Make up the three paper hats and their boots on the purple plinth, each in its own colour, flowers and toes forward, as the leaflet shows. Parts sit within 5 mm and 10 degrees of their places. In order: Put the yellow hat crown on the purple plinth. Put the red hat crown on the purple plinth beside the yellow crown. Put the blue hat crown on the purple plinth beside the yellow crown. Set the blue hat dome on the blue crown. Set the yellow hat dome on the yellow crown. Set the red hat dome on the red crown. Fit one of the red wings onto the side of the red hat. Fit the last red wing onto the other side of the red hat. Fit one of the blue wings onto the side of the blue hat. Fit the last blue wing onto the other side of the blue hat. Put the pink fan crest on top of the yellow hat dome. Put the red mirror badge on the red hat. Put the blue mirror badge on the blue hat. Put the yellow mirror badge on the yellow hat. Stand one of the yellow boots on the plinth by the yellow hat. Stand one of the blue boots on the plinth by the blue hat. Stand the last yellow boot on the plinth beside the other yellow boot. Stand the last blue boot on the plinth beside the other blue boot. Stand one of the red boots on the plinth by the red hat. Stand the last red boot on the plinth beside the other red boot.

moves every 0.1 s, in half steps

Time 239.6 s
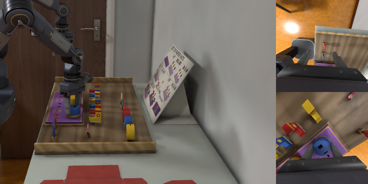C518 R440647635501600499454500411055e403540585 L407616757500600500599500512074e344517731

R498506499
hold
R498500499
hold
hold
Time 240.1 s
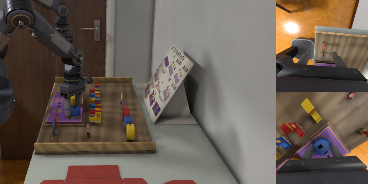C518 R440647635501600499454500411055e404541585 L407616757500600500599500512074e344517731

R498500499500500500519
hold
hold
hold
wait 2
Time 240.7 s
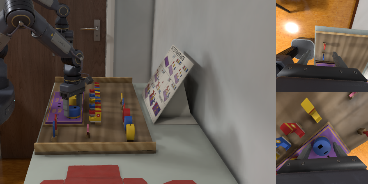C518 R440648635501600499454500411074e404541585 L407616757500600500599500512074e344517731

hold
hold
R498484499
R498460499
R515444492501506498500
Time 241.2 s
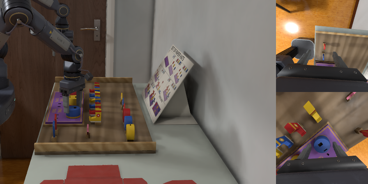C518 R440643635501600499453500411074e402539584 L407616757500600500599500512074e344517731

R547444476501516498500
R580456463502534501500
R602476453501552502500e526526495
R612492448500564500500e541538502
